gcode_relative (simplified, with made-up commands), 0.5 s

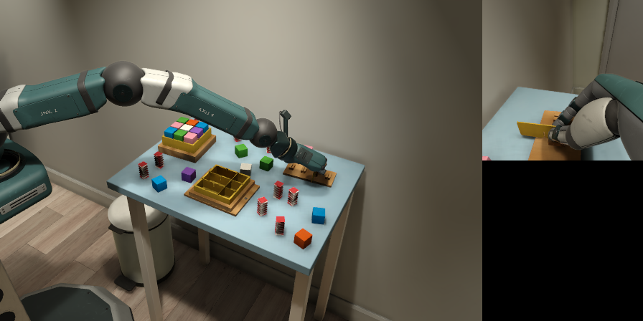R 673 -557 40, 67 7 -74, 2 -100 -7, 0, tips 15 42 124, 16 54 126, 7 44 70. Base. Camera -233 -916 743, 67 46 -59, 58 -81 2

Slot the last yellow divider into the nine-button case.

G91 G1 X-48.1 Y41.4 Z35.8 A0.0 B-1.2 C-0.8 S0.0
